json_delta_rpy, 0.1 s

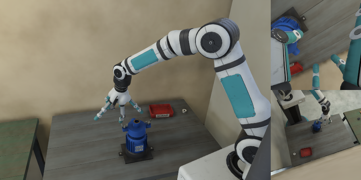R 591 272 257, 19 8 -98, 98 -10 19, 88, tips 0 -58 147, 113 -37 129, 28 39 147, -28 39 147, -113 -37 129. Base. Camera -203 558 890, 77 -37 -52, -43 -90 1

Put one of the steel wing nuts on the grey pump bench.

{"arm": {"position": {"x": -3.9, "y": -0.8, "z": -1.7}, "rotation": {"roll": 0.1, "pitch": 1.1, "yaw": -2.4}, "grip": 0.43, "thumb": {"thumb_x": 0.0, "thumb_y": 3.5, "thumb_z": 0.0}, "middle": {"middle_x": -2.0, "middle_y": -2.6, "middle_z": -4.2}, "ring": {"ring_x": 2.0, "ring_y": -2.7, "ring_z": -4.2}}}
